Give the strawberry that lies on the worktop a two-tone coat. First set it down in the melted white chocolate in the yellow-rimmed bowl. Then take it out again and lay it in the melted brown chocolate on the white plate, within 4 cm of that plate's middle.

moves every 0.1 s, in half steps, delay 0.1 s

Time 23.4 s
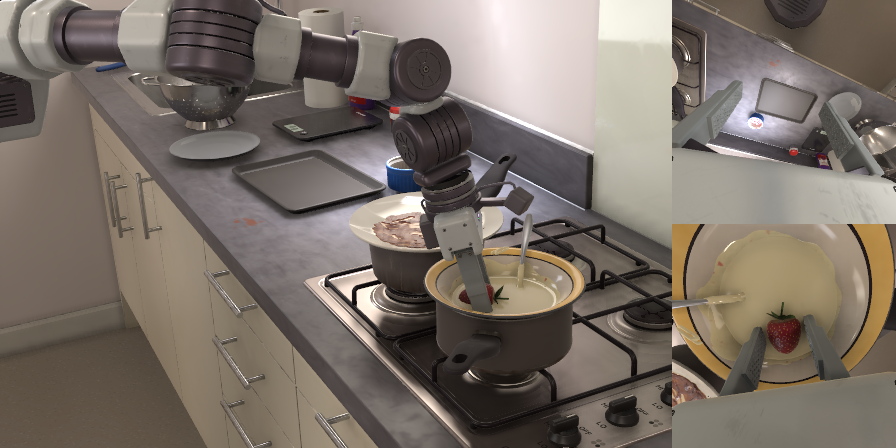C521 R536639523525597497488500401048e460548519 L433558662500600500447500585104e371473689

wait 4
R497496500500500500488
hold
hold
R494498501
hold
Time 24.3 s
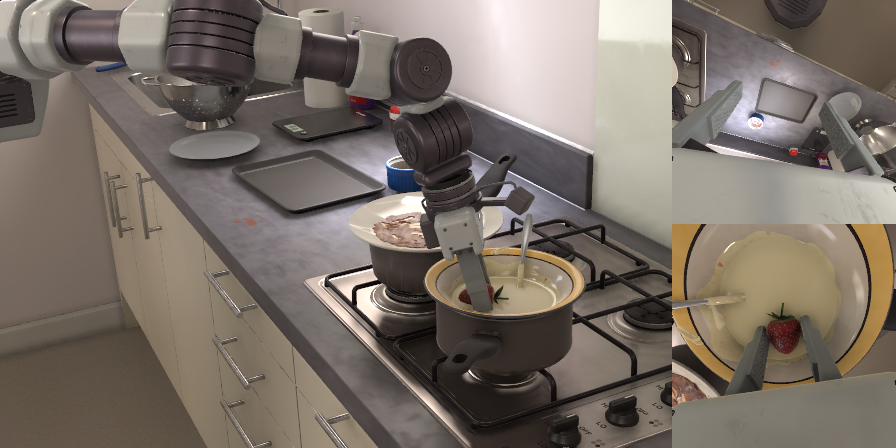C521 R536639523525597497488500401040e460548519 L433558662500600500447500585104e371473689

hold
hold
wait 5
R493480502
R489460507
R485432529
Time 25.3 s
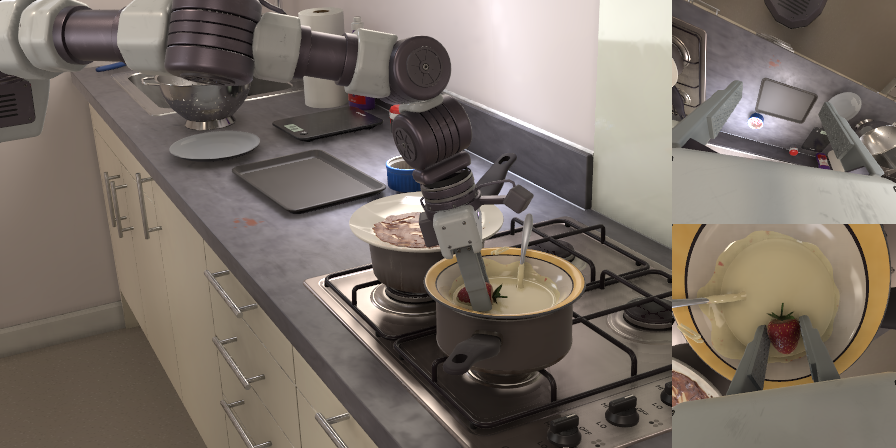C521 R535636523525597497488500401038e459546517 L433558662500600500447500585104e371473689

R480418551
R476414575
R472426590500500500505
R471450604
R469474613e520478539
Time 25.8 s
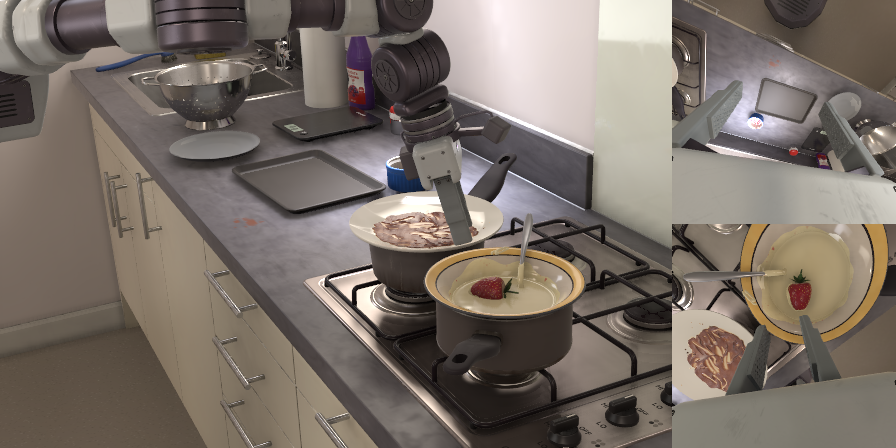C521 R530619541526596497488500401035e458538518 L433558662500600500447500585104e371473689

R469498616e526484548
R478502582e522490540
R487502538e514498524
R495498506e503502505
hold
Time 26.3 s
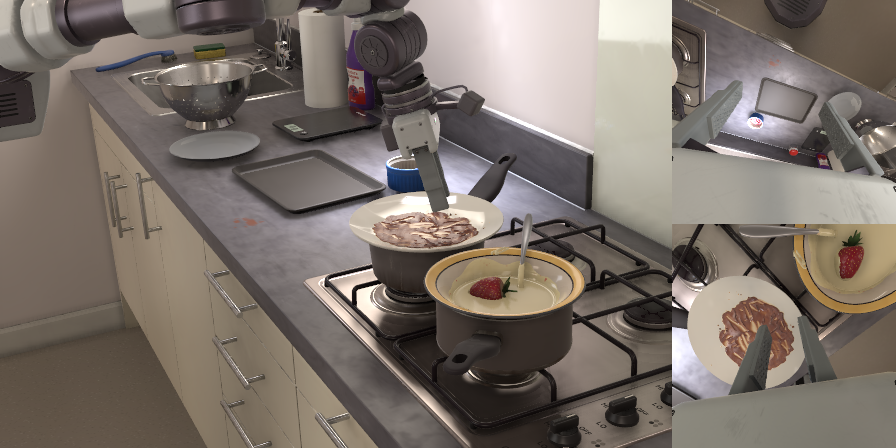C521 R527619557526597497488500401035e462535524 L433558662500600500447500585104e371473689

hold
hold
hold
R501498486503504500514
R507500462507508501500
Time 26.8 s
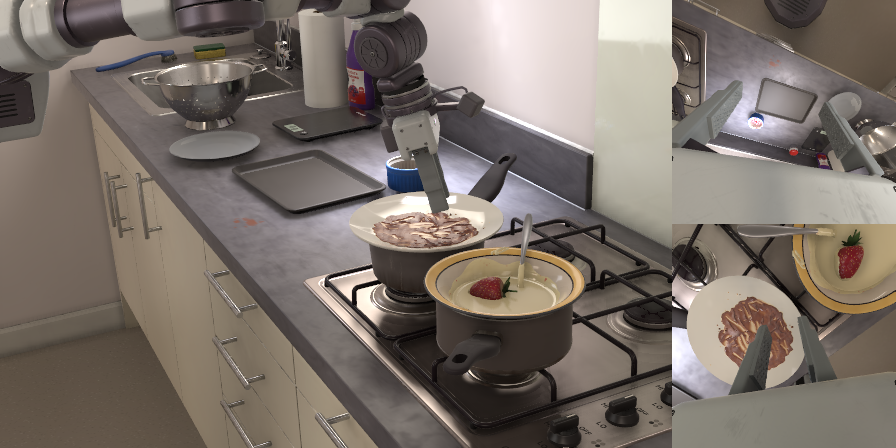C521 R527619556526597497487501401036e461536523 L433558662500600500447500585104e371473689

R514502427512512502500
R519504405515516504500
R524504389518520504500
R526506393519520505500
R524516415515516504500
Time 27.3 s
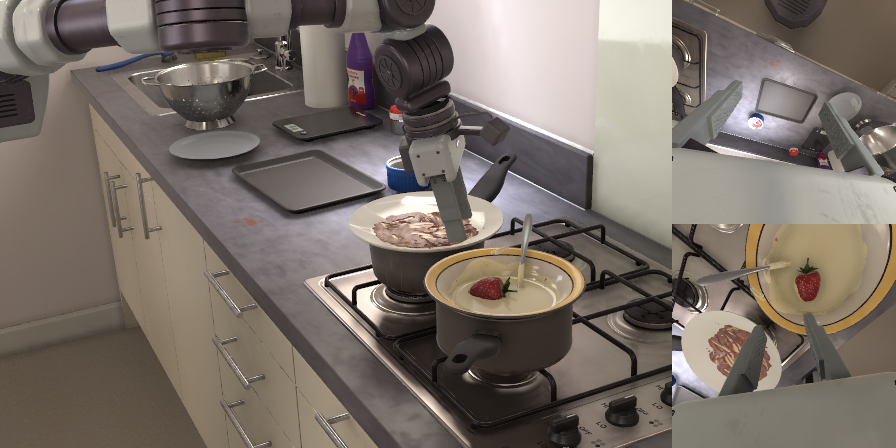C521 R532620536523597505475511404049e458539517 L433558661500600500447500585104e371473689

R520528442509512502500
R512532472504506501500
R507530491
R500516500
R497506500
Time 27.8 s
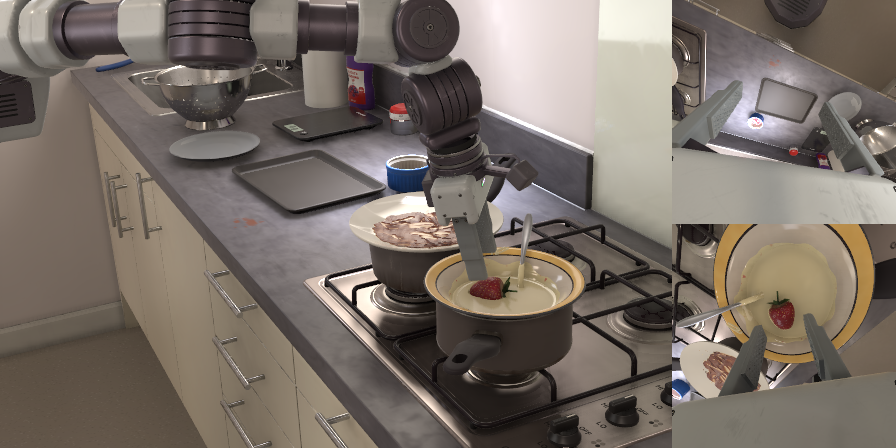C521 R536628526521597510469517407049e461544519 L433558662500600500447500585104e371473689

hold
hold
hold
hold
hold
R496496505
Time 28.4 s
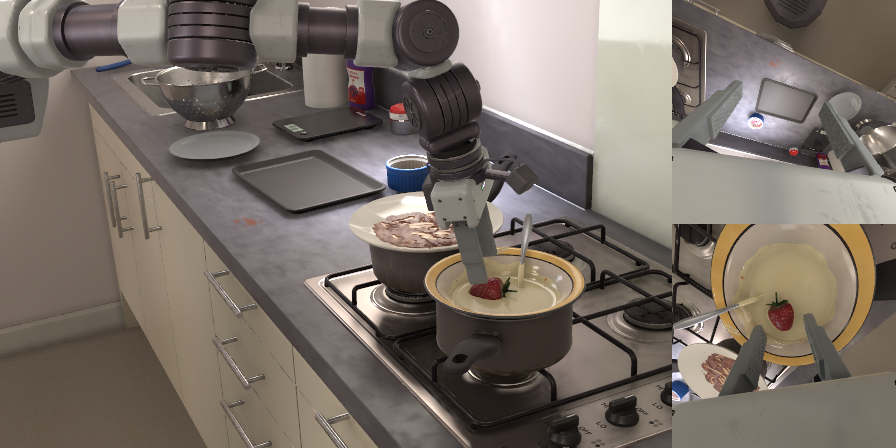C521 R536628526522597510469517407049e460544519 L433558662500600500447500585104e371473689

hold
hold
hold
R502510504500502500500
R506524505502504501500
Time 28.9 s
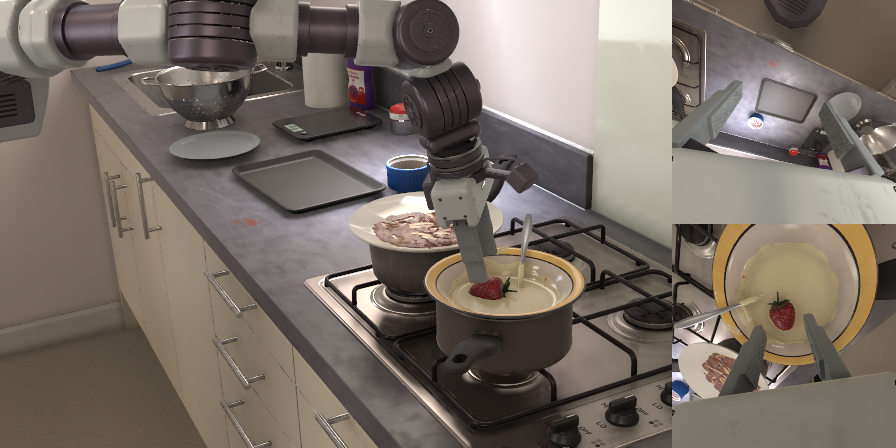C521 R537628526522597510468517407049e461545520 L433558662500600500447500585104e371473689

R509538507502504501500
R509542507
R507536508
R503528505
R500518503
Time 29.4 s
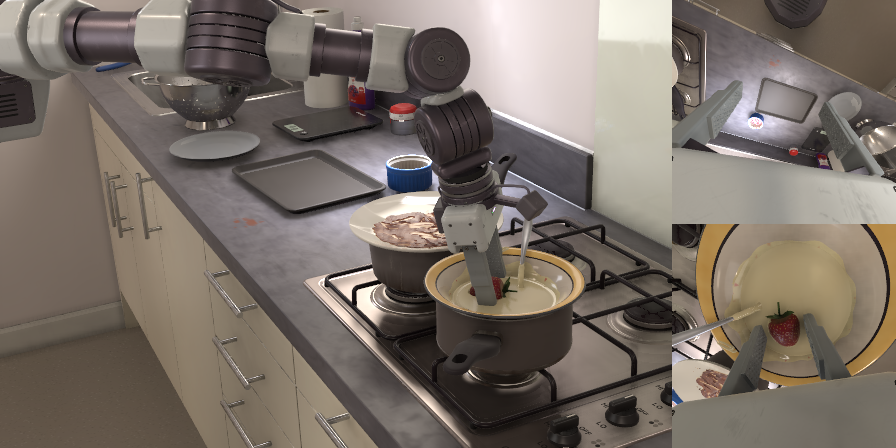C521 R540638527521597511466517407049e464551525 L433558662500600500447500585104e371473689

R498510503
hold
R496500502
hold
R496498502500502500486
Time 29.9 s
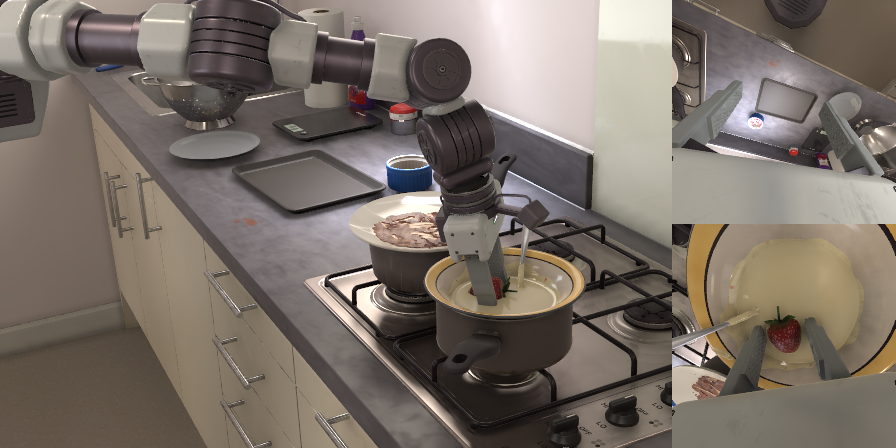C521 R540639528521597511466517407049e465552526 L433558662500600500447500585104e371473689

hold
hold
hold
hold
hold
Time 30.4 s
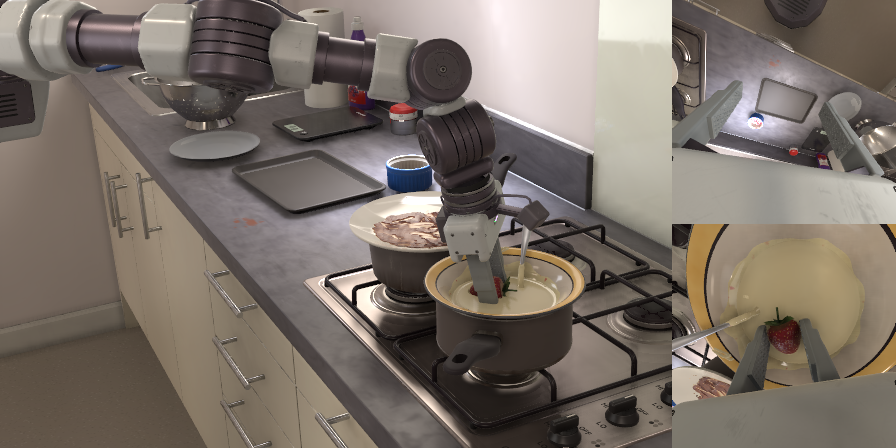C521 R540639528521597510466517408038e465552526 L433558662500600500447500585104e371473689

hold
hold
hold
R494496501
R493496499
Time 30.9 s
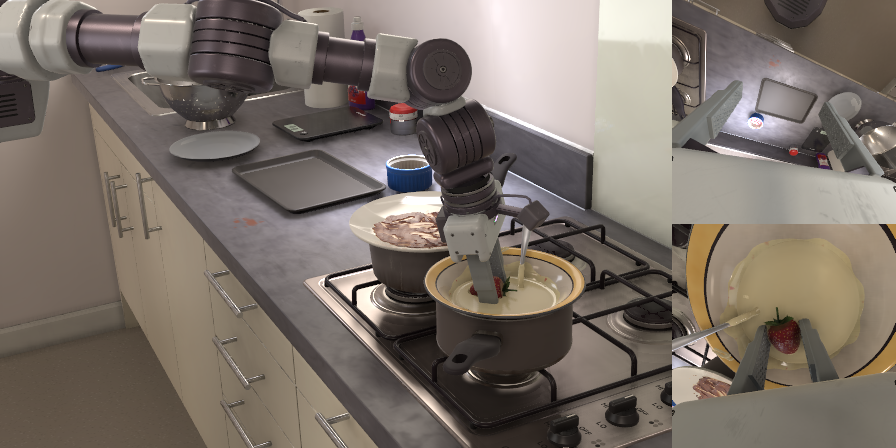C521 R540639528521597510466517408037e465552526 L433558662500600500447500585104e371473689

hold
hold
hold
R496498502500500500506
hold
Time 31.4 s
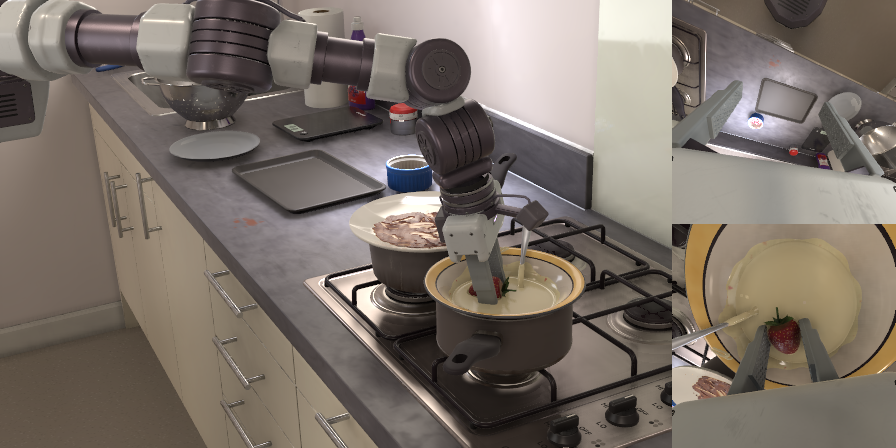C521 R540639527521597510466517408038e465552526 L433558662500600500447500585104e371473689

hold
hold
R494496501500500500492
hold
hold
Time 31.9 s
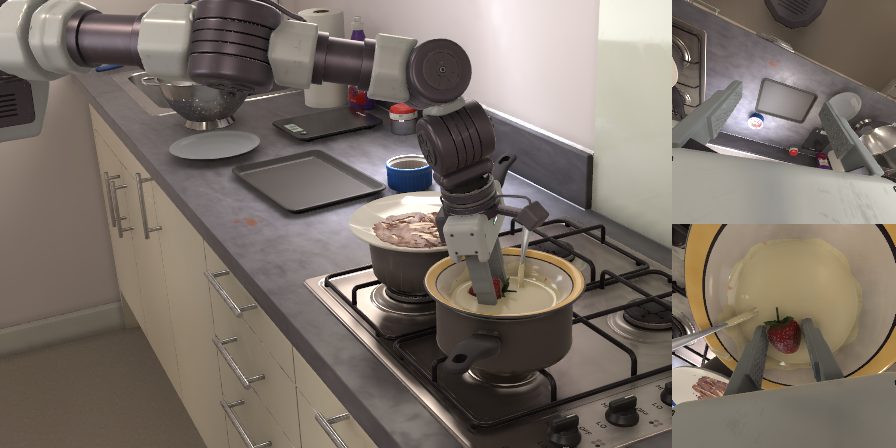C521 R540639527521597511466517408039e465552526 L433558662500600500447500585104e371473689

hold
hold
R496498502498500499496
hold
hold
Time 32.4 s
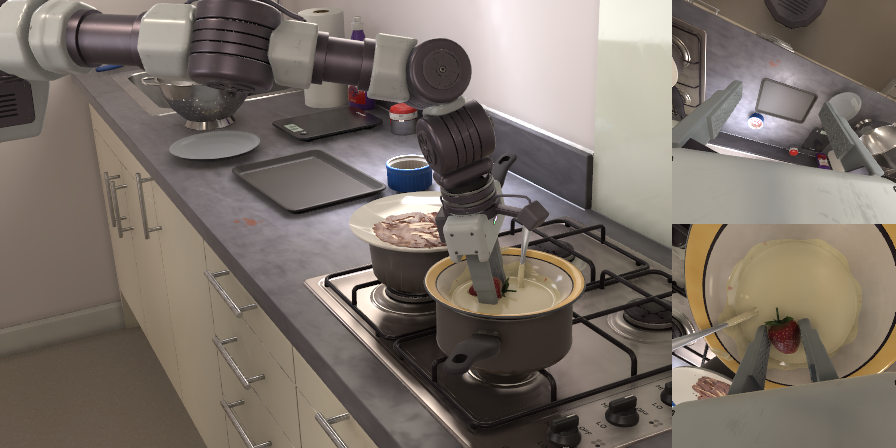C521 R540639527521597510466517408037e465552526 L433558662500600500447500585104e371473689

hold
R493482502
R492468504
R491458508
R489456514
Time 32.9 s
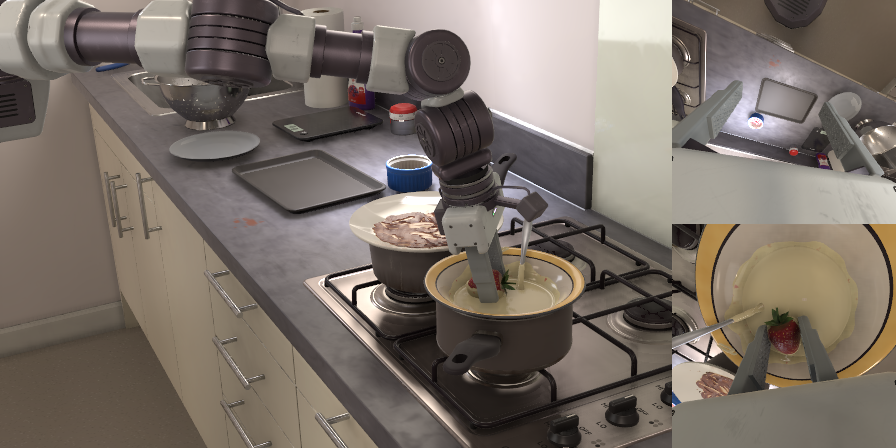C521 R539635528521597510466517408036e464549524 L433558662500600500447500585104e371473689

R485446529497500500500
R481438544494500501500
R475434567492500501500e498454506
R469440585492502501500
R463460598490502503500
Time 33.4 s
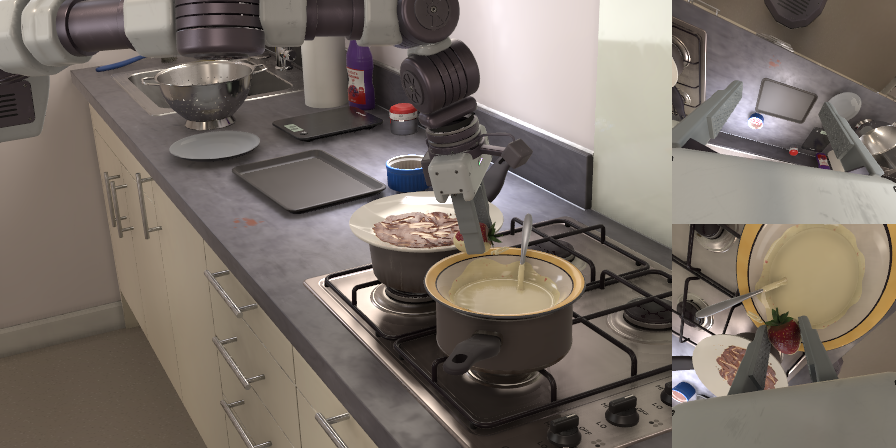C521 R535621540521598505465513407036e462539523 L433558662500600500447500585104e371472689

R460480606489502501500
R458496607489502501500
R458504607492502501500e523484554
R461516601492502501500e524484563
R465526592492502501500e527494570
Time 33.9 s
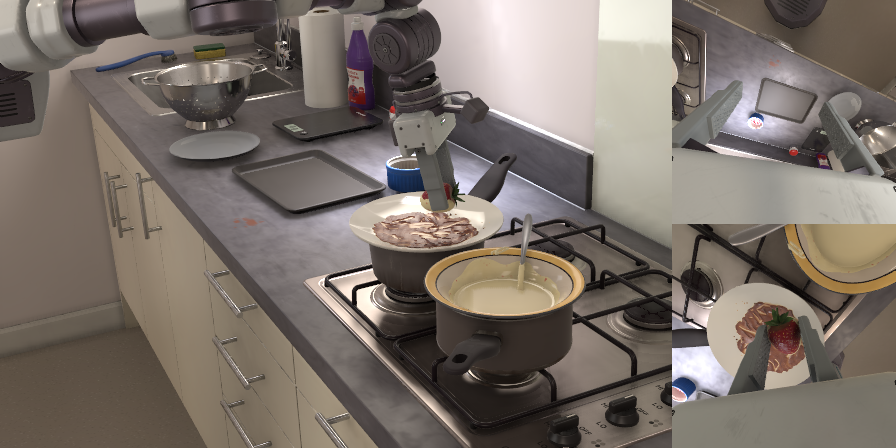C521 R526620565521598496463504407036e466535532 L433558662500600500447500585104e371473689

R473538573493500502500
R482544552496500502500
R490542528497500500500
R494534513
R495526503
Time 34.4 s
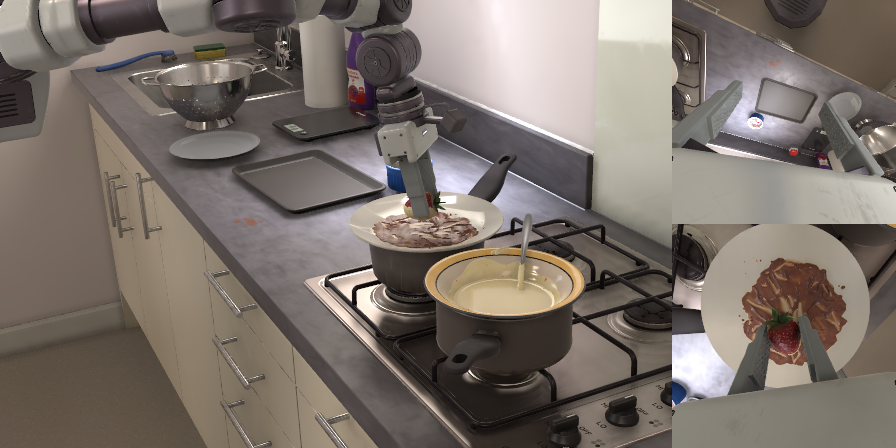C521 R523630577520598492463500407036e470538541 L433558662500600500447500585104e371473688

R496516502
R497506500
hold
hold
hold
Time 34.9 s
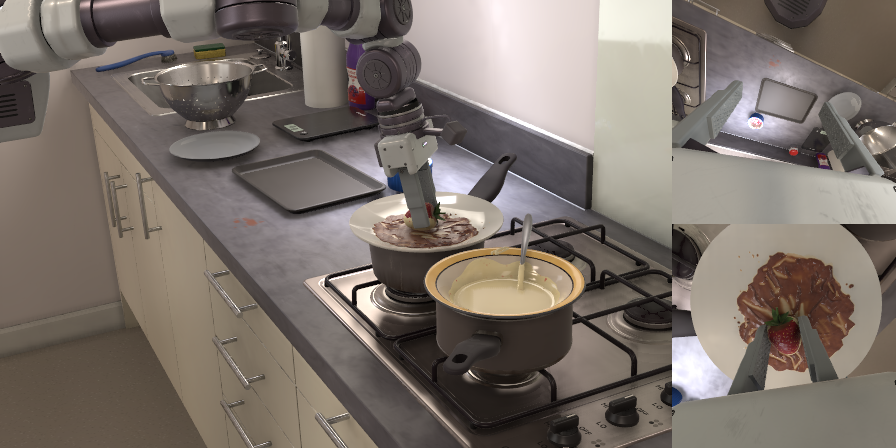C521 R523633577520598492463500407036e470541542 L433558662500600500447500585104e371473689

hold
hold
hold
hold
R497498500
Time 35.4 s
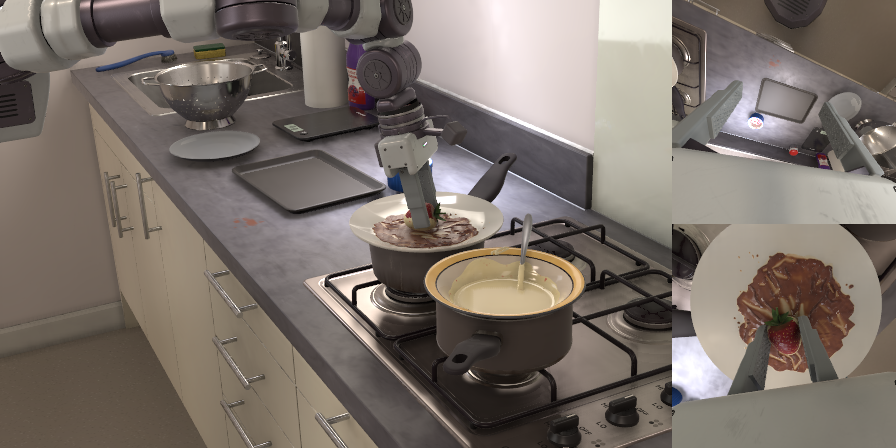C521 R523633577520598492463500407036e470541542 L433558662500600500447500585104e371473689

hold
hold
hold
hold
hold
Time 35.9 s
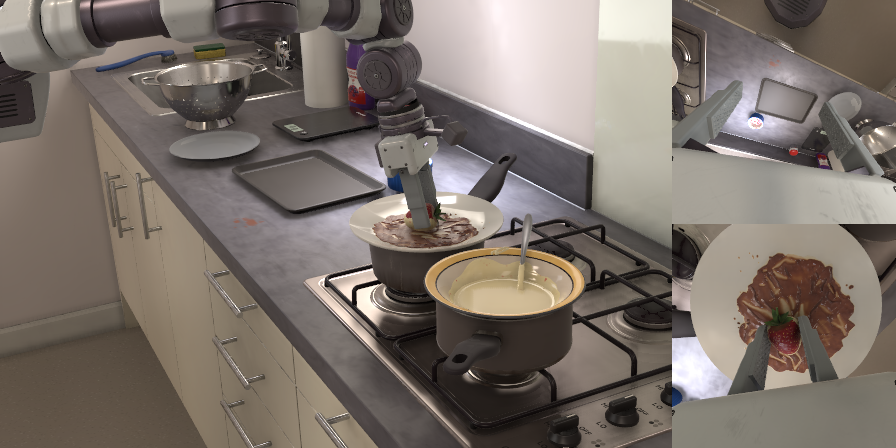C521 R523633577520598492463500407036e470541542 L433558662500600500447500585104e371473689

hold
hold
hold
hold
R497500500
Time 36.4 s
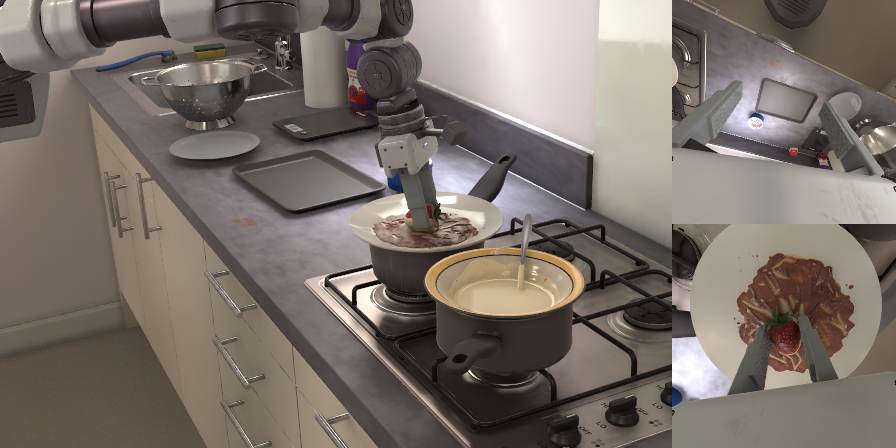C521 R523633577520598492463500407036e470541542 L433558662500600500447500585104e371473689

R497504500
R496506502
R497498500
R496496502
hold
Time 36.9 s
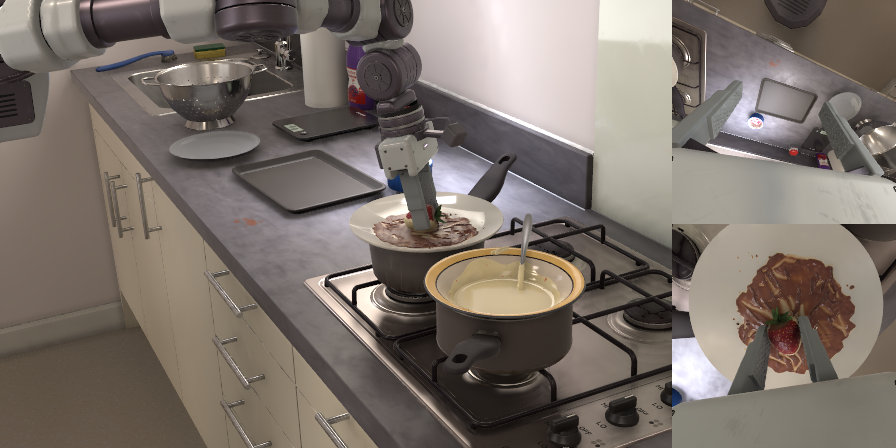C521 R523633576520598492463500407036e470541542 L433558662500600500447500585104e371473689

hold
hold
hold
hold
hold
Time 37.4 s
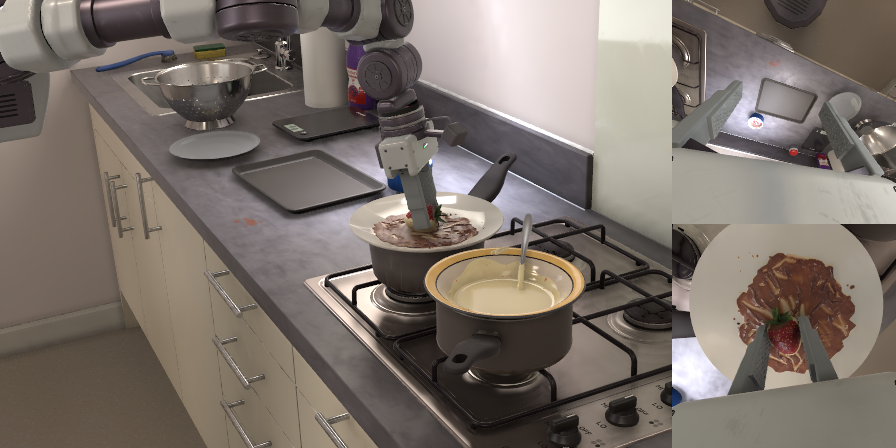C521 R523633577520598492463500407036e470541542 L433558662500600500447500585104e371473689

hold
hold
hold
hold
hold
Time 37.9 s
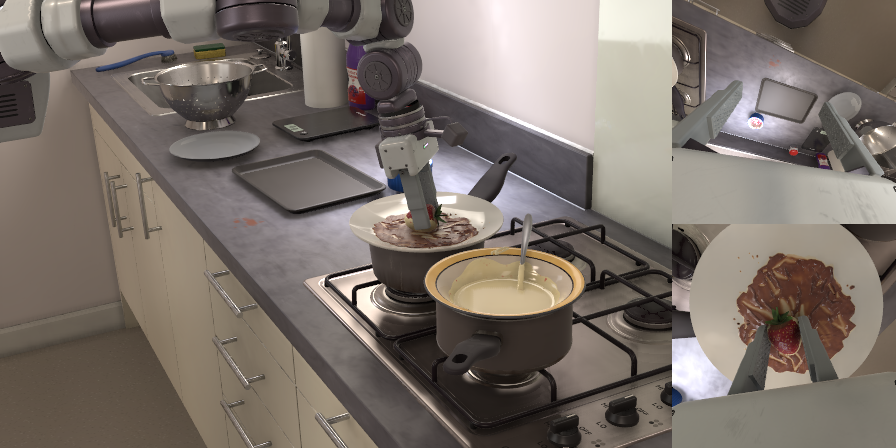C521 R523633577520598492463500407036e470541542 L433558662500600500447500585104e371473689

hold
hold
R496498502500500500520
hold
hold
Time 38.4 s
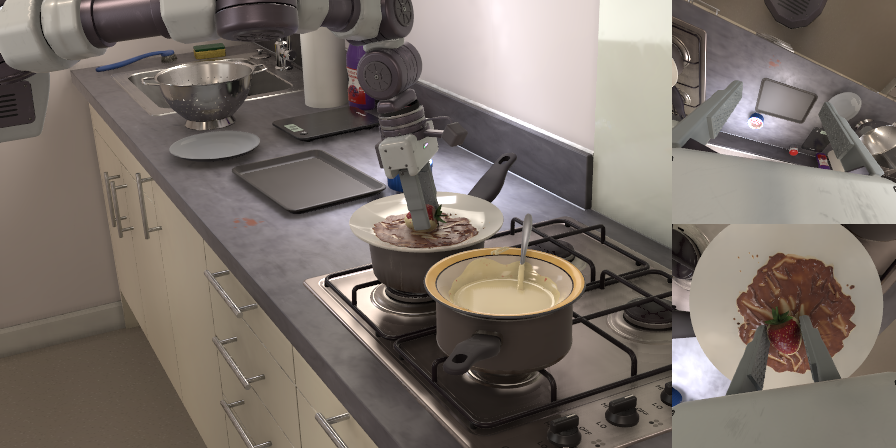C521 R523633577520598492463500407046e470541542 L433558662500600500447500585104e371473689

hold
hold
hold
R496490499
R494474501
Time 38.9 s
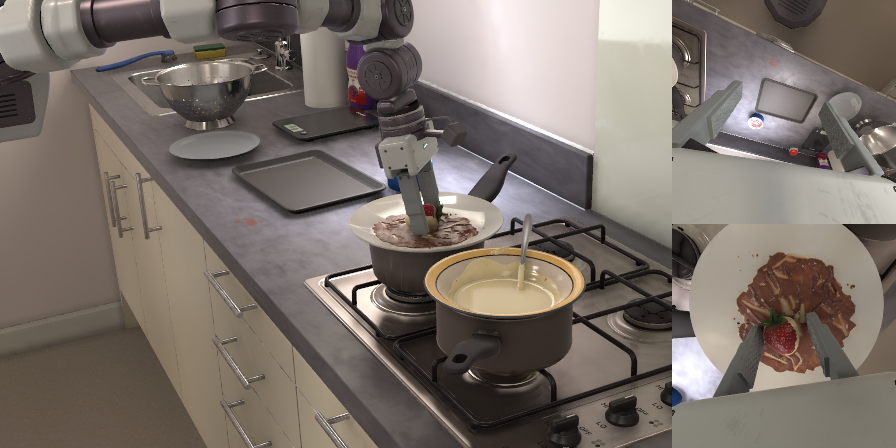C521 R523633577520598492463500407056e470541542 L433558662500600500447500585104e371473689

R490448503
R488420506e490448503
R485404506e488436506
R485404506e486430512
R485420506e486442512
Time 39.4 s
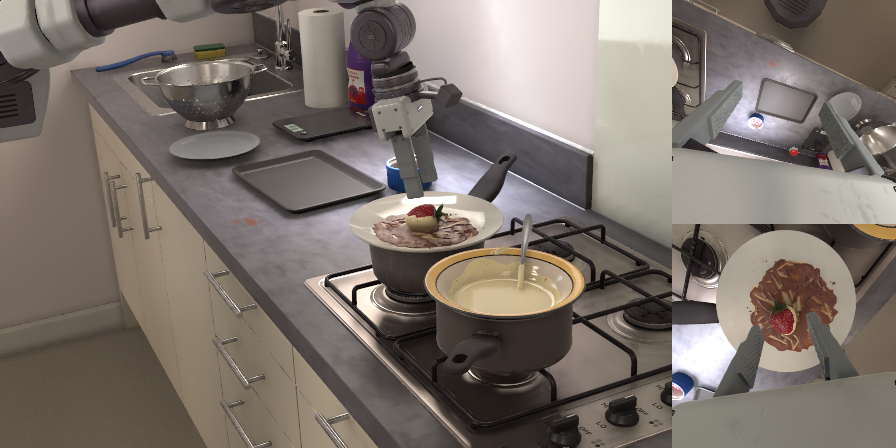C521 R521615577520598493463501407056e467529541 L433558662500600500447500585104e371473689

R489442504e489456511
R493464502e495478509
R496484499
R497494500
hold
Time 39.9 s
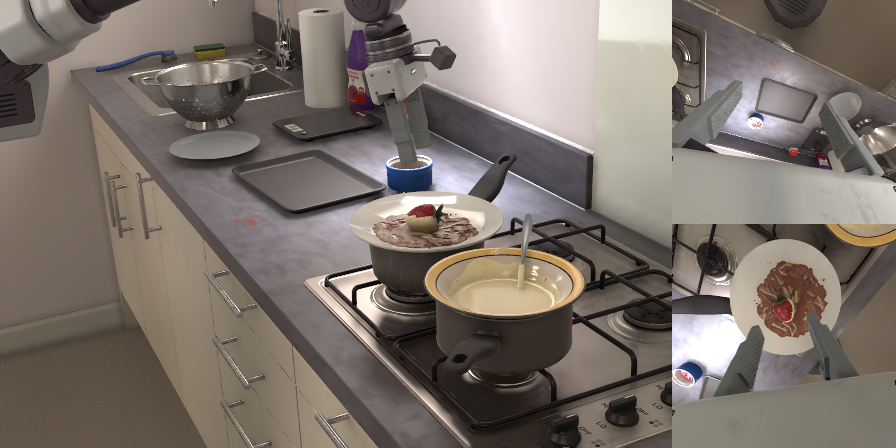C521 R520607578520598493463500407056e465523542 L433558662500600500447500585104e371473688

hold
hold
hold
hold
R496500502
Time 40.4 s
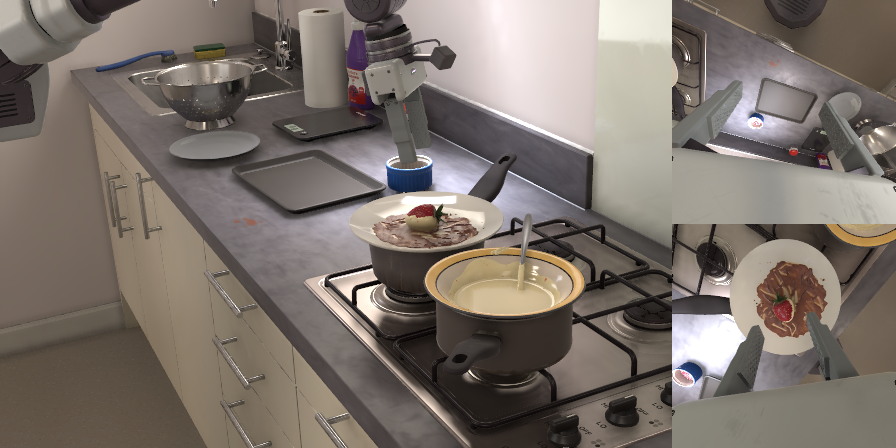C521 R520607578520598492463500407056e465523542 L433558662500600500447500585104e371473689

hold
R496498502
hold
hold
hold
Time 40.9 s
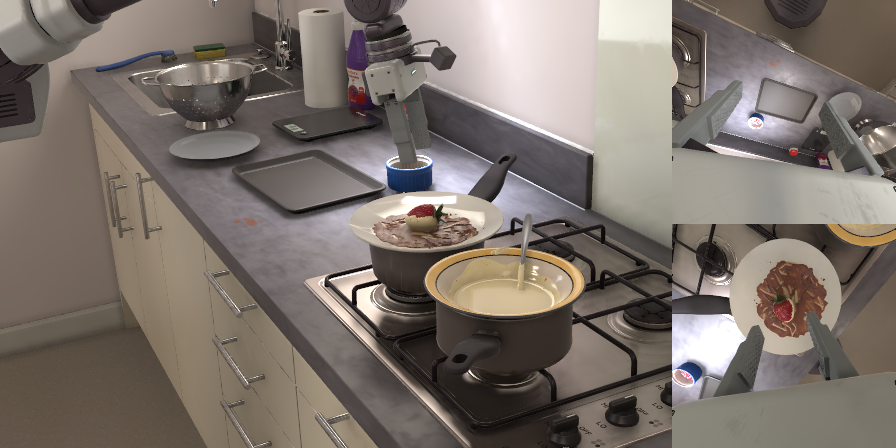C521 R520607578520598492463500407056e465523542 L433558662500600500447500585104e371473689

hold
hold
hold
hold
hold
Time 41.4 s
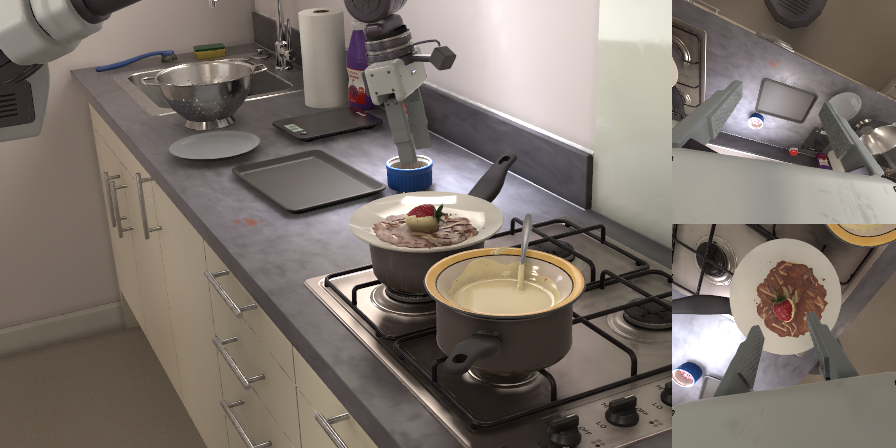C521 R520607578520598492463500407056e465523542 L433558662500600500447500585104e371473689

hold
hold
hold
hold
hold
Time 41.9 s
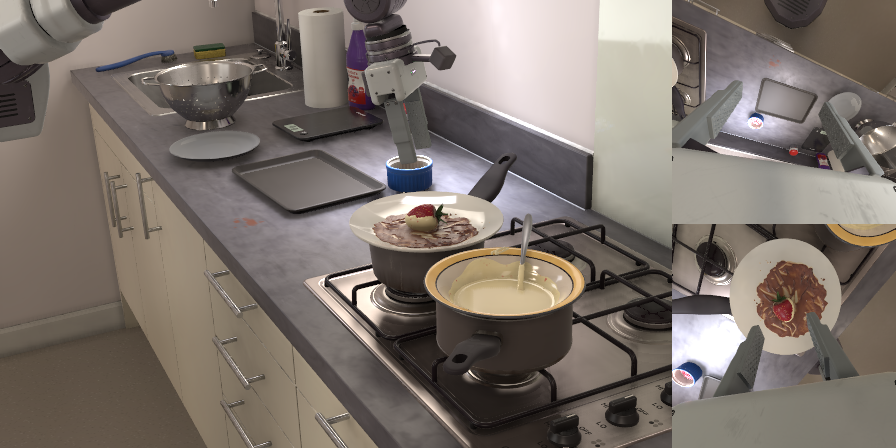C521 R520607578520598492463500407056e465523542 L433558662500600500447500585104e371473689

hold
hold
hold
hold
hold
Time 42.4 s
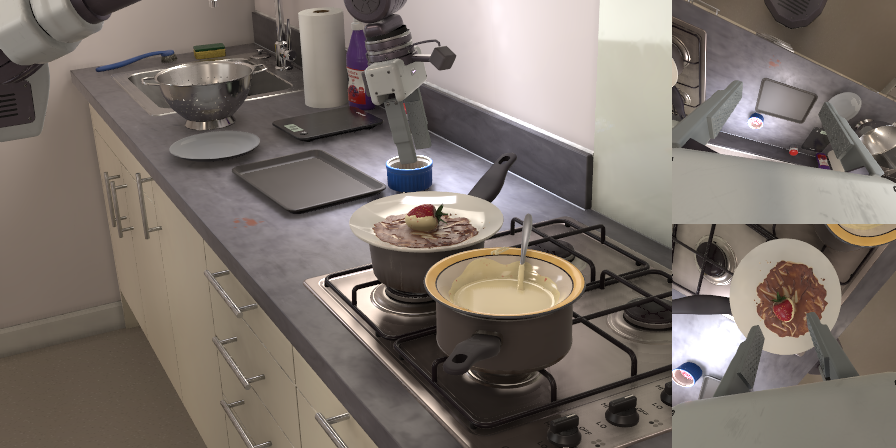C521 R520607578520598492463500407056e465523542 L433558662500600500447500585104e371473689

hold
hold
hold
hold
hold
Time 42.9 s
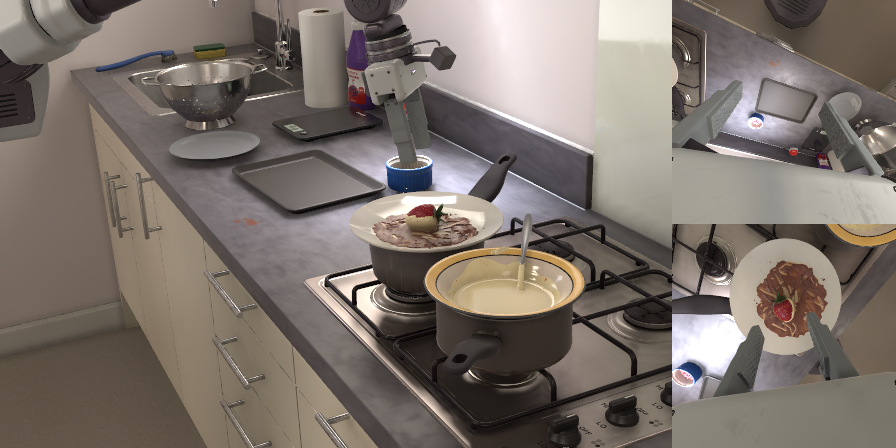C521 R520607578520598492463500407056e465523542 L433558662500600500447500585104e371473689

done
